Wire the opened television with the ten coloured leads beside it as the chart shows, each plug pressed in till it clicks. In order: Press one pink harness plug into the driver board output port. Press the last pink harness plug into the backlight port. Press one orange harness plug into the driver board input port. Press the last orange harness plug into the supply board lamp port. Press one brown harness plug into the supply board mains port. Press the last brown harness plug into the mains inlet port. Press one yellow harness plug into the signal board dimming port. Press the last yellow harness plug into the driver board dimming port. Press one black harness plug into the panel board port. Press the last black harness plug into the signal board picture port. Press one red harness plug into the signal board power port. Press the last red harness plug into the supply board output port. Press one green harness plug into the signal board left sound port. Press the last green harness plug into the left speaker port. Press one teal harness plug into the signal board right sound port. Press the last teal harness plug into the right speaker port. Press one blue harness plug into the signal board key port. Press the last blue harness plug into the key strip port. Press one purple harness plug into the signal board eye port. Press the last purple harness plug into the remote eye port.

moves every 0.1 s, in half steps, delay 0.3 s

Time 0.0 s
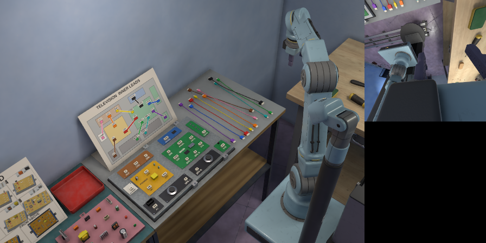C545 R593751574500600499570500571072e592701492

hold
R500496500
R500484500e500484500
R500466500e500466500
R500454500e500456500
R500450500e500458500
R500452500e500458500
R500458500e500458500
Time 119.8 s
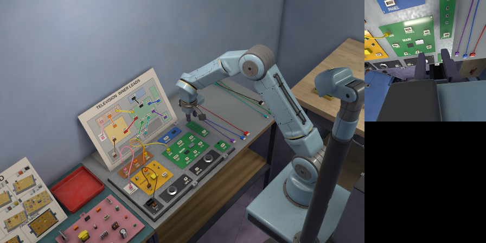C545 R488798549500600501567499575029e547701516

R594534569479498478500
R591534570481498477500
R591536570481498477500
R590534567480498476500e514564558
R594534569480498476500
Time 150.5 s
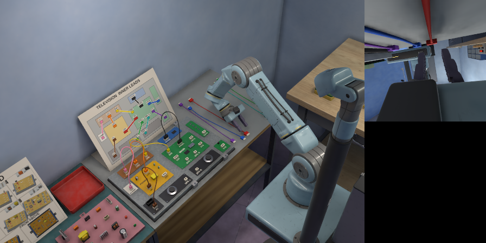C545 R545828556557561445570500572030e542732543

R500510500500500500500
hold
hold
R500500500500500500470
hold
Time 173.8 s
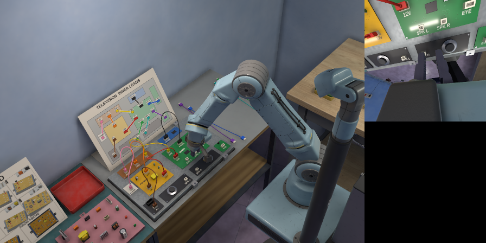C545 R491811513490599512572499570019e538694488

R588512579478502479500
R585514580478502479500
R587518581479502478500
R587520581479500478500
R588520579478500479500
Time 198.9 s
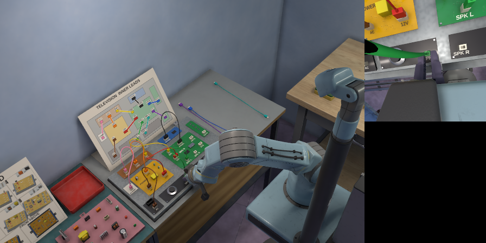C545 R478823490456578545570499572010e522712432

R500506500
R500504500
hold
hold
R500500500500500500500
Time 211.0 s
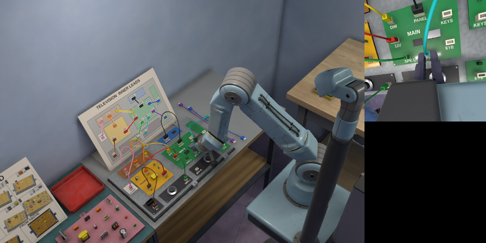C545 R489820526456580542570500572010e528701486

hold
R500502500501500498500
R500506500
R498508499499500497500
R498508499
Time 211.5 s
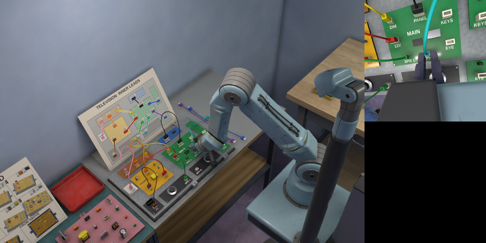C545 R489820526456580542570500572010e528702486

R501508498
R501510498
R500510500
R500510500
R500508500
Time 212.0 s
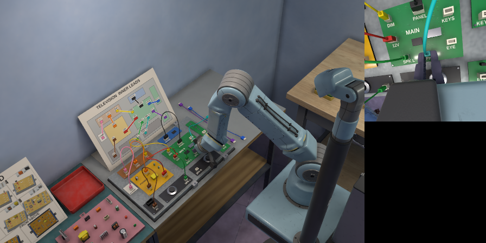C545 R489822526458580542570499572010e526703486

hold
hold
R500512500
R500516500
R500516500
hold
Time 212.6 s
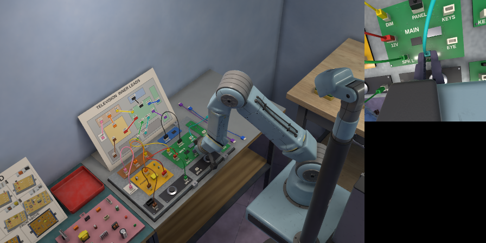C545 R489823525457580543570499572010e525704486

R499510502
hold
R499506502
R499504502
hold
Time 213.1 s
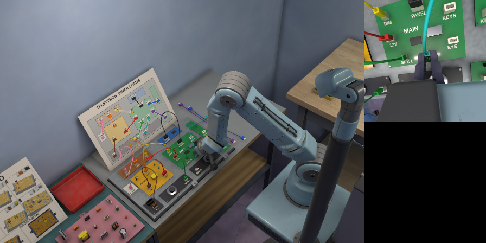C545 R489825525457580543570499572010e524705487

hold
R500500500500500500500
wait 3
R500500500500500500510
hold
hold
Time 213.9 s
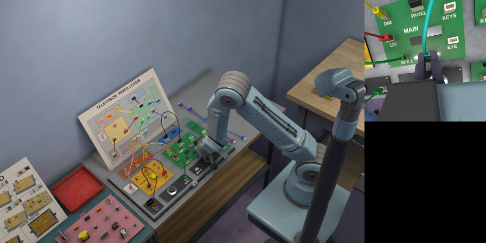C545 R489825525457580542570499572010e524705487

hold
hold
R504496498
R509484489498496496500
R520464475495488492500
R528448470490480489500
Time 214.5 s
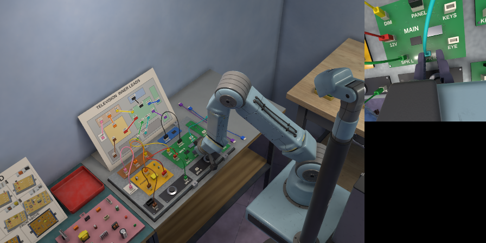C545 R489825525457580542570499572020e524705487

R531444477486472484500
R527452491485466479500
R518472509485466475500
R510490525487466476500
R509500538488464474500
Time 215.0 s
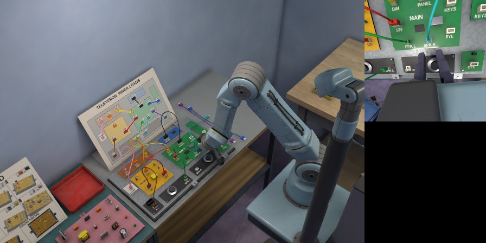C545 R495815520459586531559499581020e537694487

R510502548488460469500
R508504552489458468500
R507506554492456467500
R509506555496456465500
R510508557499456464500
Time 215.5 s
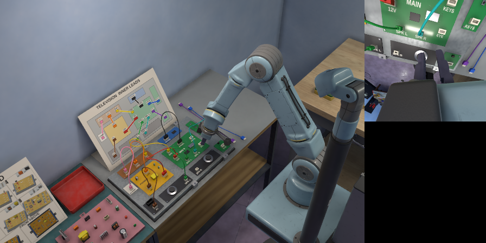C545 R499811527476597509528499596020e550692505

R510510560503456464500
R509512562505458465500
R509512562509458466500
R510514565512456465500
R509514566514456466500
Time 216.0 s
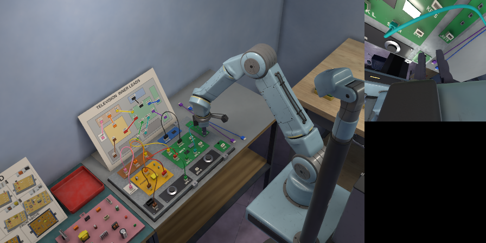C545 R501813543507600502486499599020e547702518

R508516568517456468500
R506514567520456470500
R504512566522456471500
R504512559521460478500
R501510548519468484500
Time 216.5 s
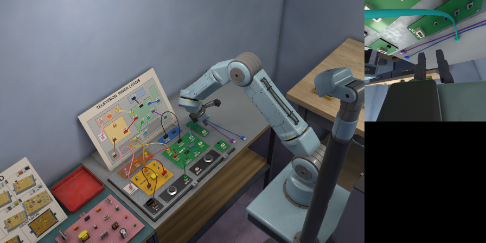C545 R504817561534592520448500586020e536712520

R502506534514476488500
R499504521510486492500
R502502513507492497500
hold
hold
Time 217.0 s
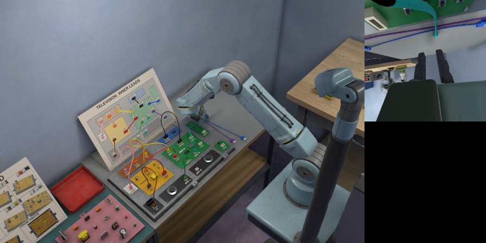C545 R504819575540579547423500564020e528718518

R500502500
R500512507496500502500
R502524513492500505500
R503528518491500504500
R502528515491500504500
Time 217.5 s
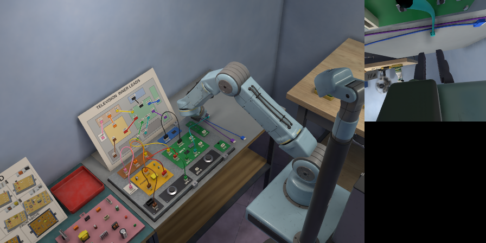C545 R505819577539577551421500561020e527719517

R501518510
hold
hold
hold
R503504507503502499500
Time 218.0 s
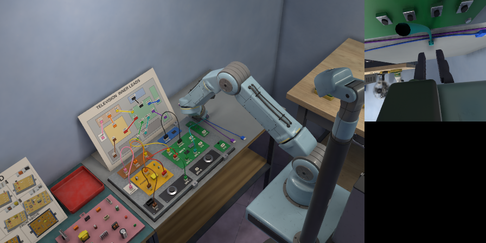C545 R505826580537581545421502561020e528723523

R508510514504504498500
R511520521506506494500
R512524526509506494500
R509526520
R507522511504502498500
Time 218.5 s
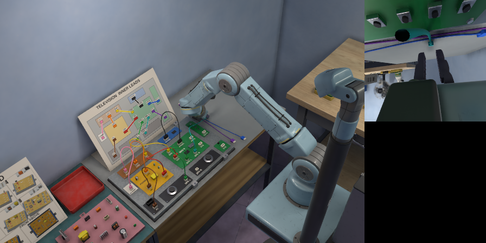C545 R506827582538580546422501562020e528724524

R504514505
R500510500
hold
hold
hold
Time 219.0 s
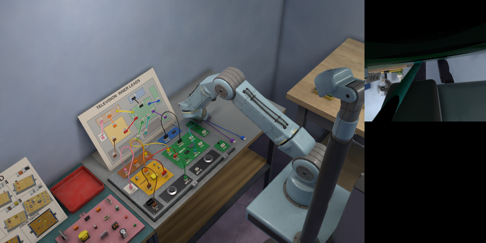C545 R508833586542577548424501565020e525731525

R500500500500500500480
hold
hold
hold
hold
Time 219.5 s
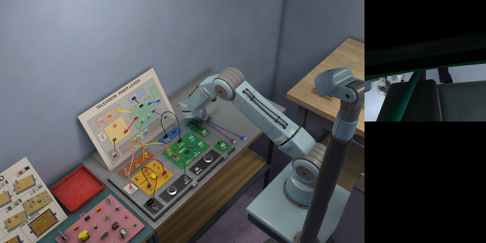C545 R508833586542576549424501565015e524731525

hold
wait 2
R500490496
R500478488499502502500
R497460470495508504500
R498446450490514508500
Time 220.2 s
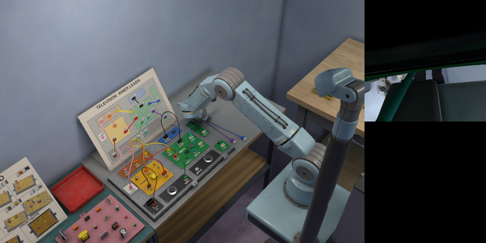C545 R508833586542576549424501565010e524731525

R499438425486526515500
R499434406480536521500
R499434398477540526500
R498434396481540528500
R497432393481542531500
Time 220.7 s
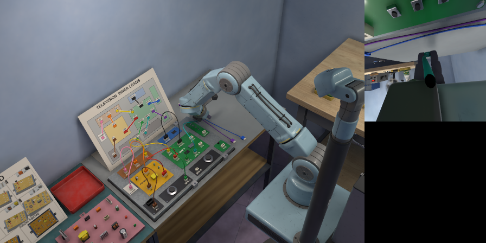C545 R508822575542582539432500573010e530719521

R495434394483542532500
R493444404486542531500
R488454408489544533500
R482466414491544534500
R478478421494544536500
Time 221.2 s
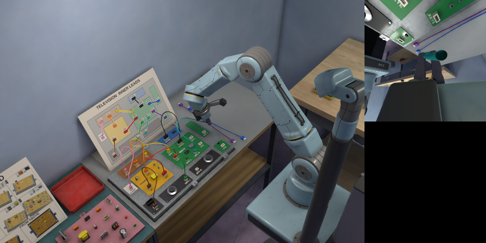C545 R507804547526596511463500593010e546699513

R475490429498544538500
R474496435501542536500
R473498437504542535500
R473500441505542534500
R480504455505532526500
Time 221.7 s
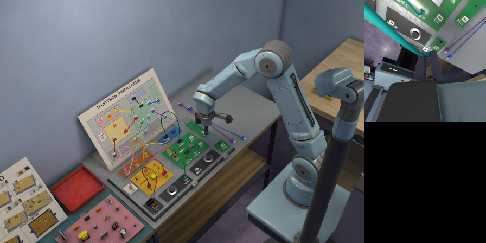C545 R502796525495600500503500600010e558688501

R487508468506522518500
R490510478505518515500
R490510478505518515500
R492512479506518513500
R493516481507516511500
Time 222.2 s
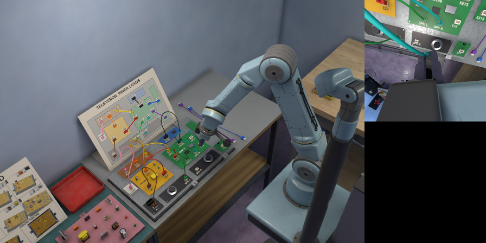C545 R496797511471595511535500594010e558684488

R496520484507516511500
R497520486507516511500
R495522485507516511500
R495524485507516511500
R493542484511520513500
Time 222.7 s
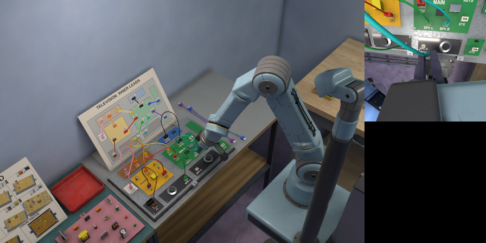C545 R494801506462590521549500587010e550685475

R492562486514526516500
R489564491513522513500
R490554501508514510500
R491536506504508505500
R492522505
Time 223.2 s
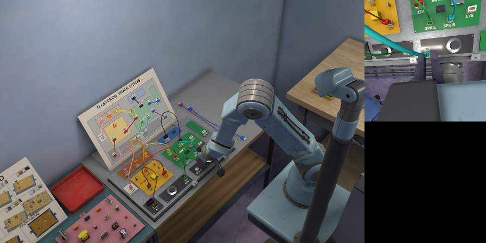C545 R492811502456582537565500576010e535694458

R497510501
hold
hold
hold
R500502500
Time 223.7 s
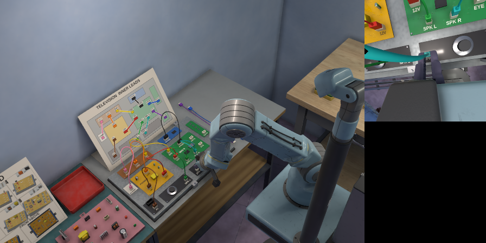C545 R490820502456579543570500571010e524703453

R498504499501498498500
R498506499
R500506500
R500508500
R500510500
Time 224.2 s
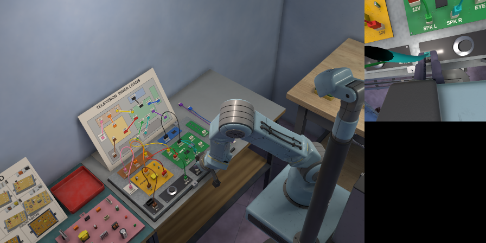C545 R490820502456579543569499572010e524704453

R500512500
R500510500
hold
R500506500498500499500
hold
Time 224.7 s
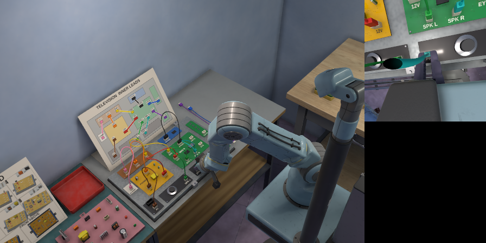C545 R490823502456579543569499572010e522705453

hold
R500510500
R500514500
R500514500
R500514500
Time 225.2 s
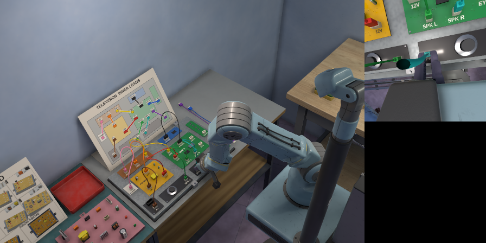C545 R490823502456579543569499572010e522706454

hold
hold
R500506500
R500502500
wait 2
R500502500500500500510
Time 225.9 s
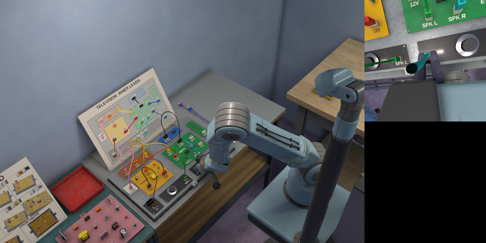C545 R490824502456579543569499572010e521707454

hold
hold
hold
R501498498
R503494495
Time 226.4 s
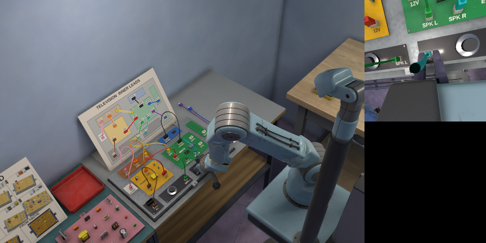C545 R490824502456579543569499572020e521707454

R510482487498500496500
R519464476493500493500
R532450475487500487504
R542444481480498479500
R542456497477498477500
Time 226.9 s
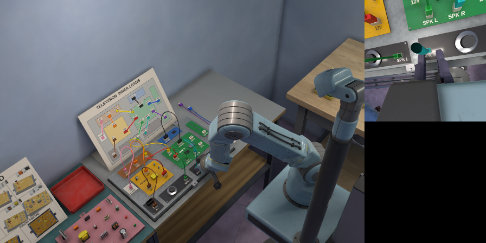C545 R492821500458580542569499572020e523705453

R536478517477498477500
R530494532479500478500
R529496537480500476500
R530498539480498476500
R531502542479498478500e514502577
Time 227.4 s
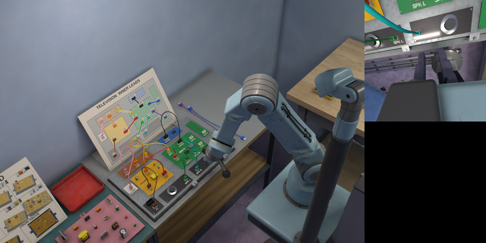C545 R502811499474593525569500573024e541690463

R528506545477500477500e504508563
R536510552473500472500e493518569
R544514567467498466500e483530581
R551520578463498461500
R554526577463498461500
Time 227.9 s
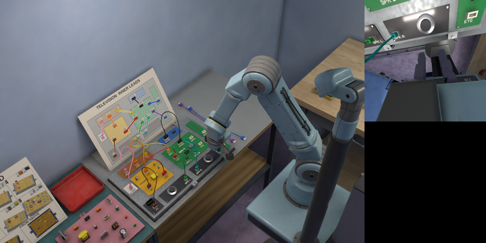C545 R510812510495600505568499573024e545689483

R555530578462498458500
R554534580462498458500
R551534578464498459500
R550532575467498461500
R545528568470500465500
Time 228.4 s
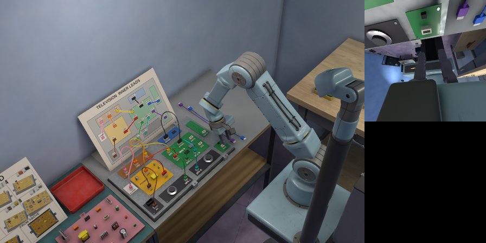C545 R524818531532591472567500575024e538701507

R537524555474500473500
R525514536484500481500
R514508523489498487500
R507506511
R502502504
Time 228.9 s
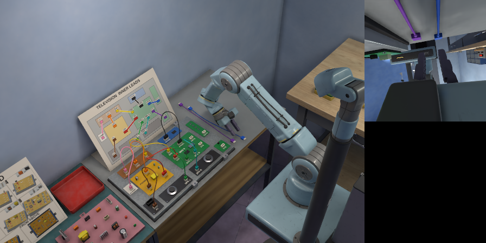C545 R536825549556566450566500575024e531726529

hold
R500500500
hold
R505504496498500499500
R511508493
R519516488498498499500
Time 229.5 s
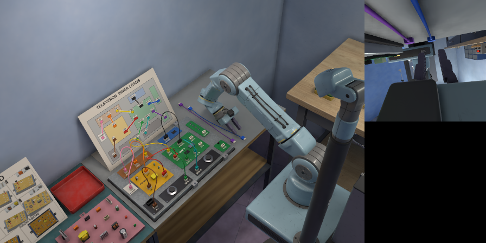C545 R537826552559562449566500575024e530731532

R525522485498496499500
R523524486499496497500
R511522493
R504516498500498500500
R503512499
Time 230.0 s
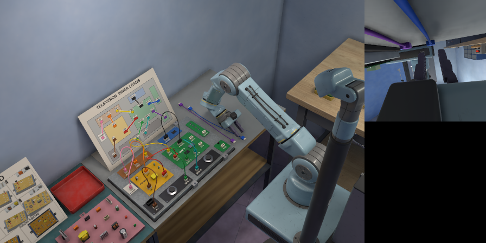C545 R541829549561561448564501576024e530732532

hold
R500502500
R499500502500500500476
hold
hold
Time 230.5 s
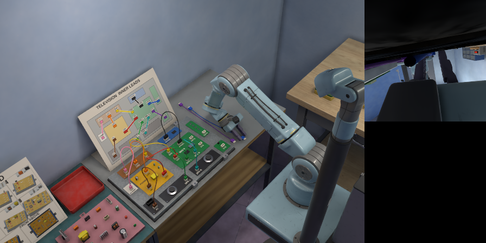C545 R543833548562560449563500577024e529734533

hold
hold
hold
hold
hold
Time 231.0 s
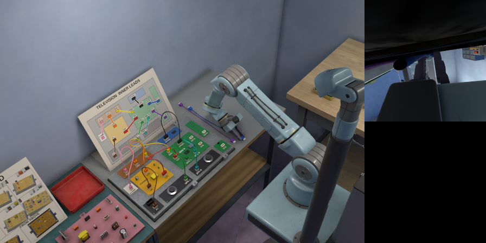C545 R543833548562560449563500577015e529734533

R497486501
R496468502502500501500
R488440509506500506500
R479416515509502512500
R472402523515504518500
R469400528518504520500
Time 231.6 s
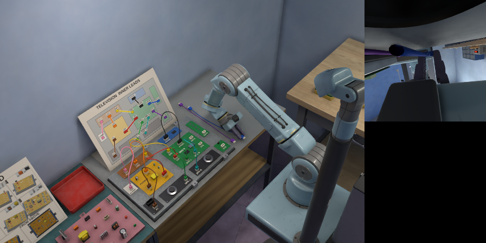C545 R542830548562561450563500577015e530731532

R466402529520502524500
R463406529522502525500
R464418528522504525500
R465432530520504524500
R470448526520504524500
